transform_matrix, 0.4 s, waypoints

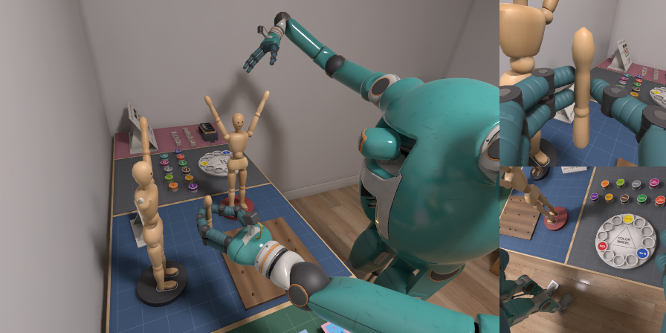R 442 -500 419, 43 61 -67, 61 -74 -28, 126, tips 0 -75 146, 12 74 147, -12 74 147. L 586 197 228, 72 -69 5, -69 -72 8, 10, tips 0 14 146, 12 -13 146, -12 -14 147. Base. Camera 533 623 584, -5 -87 -49, -100 4 4
right matrix: 0.662 0.613 0.431 0.442 0.288 -0.739 0.609 -0.500 0.692 -0.279 -0.665 0.419; gripper: 0.126; thumb: 0.000 -0.075 0.146; index: 0.012 0.074 0.147; middle: -0.012 0.074 0.147
left matrix: 0.017 -0.693 0.721 0.586 0.089 -0.717 -0.691 0.197 0.996 0.076 0.049 0.228; gripper: 0.010; thumb: 0.000 0.014 0.146; index: 0.012 -0.013 0.146; middle: -0.012 -0.014 0.147
base: 0.000 0.000 0.000

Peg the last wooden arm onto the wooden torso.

left matrix: -0.014 -0.742 0.670 0.636 0.240 -0.653 -0.718 0.277 0.971 0.151 0.187 0.331; gripper: 0.000; thumb: 0.000 0.010 0.144; index: 0.012 -0.012 0.147; middle: -0.012 -0.010 0.146
